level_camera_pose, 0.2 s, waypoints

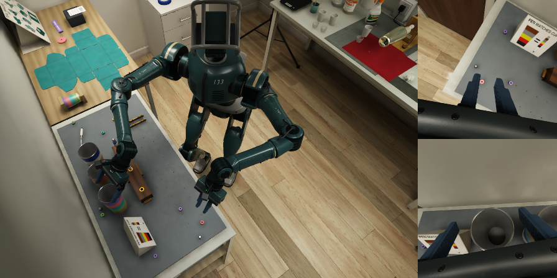R -426 1068 433, -51 70 -49, -69 0 73, 106. L -32 1053 357, -34 87 -37, -76 -1 65, 26. Base. Camera 1287, -1 84 54, 100 1 0
R393767358449570451431500573106 L492763339466587463424499565026 B500500500

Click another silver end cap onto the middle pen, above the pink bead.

R393772358448570451432500573106
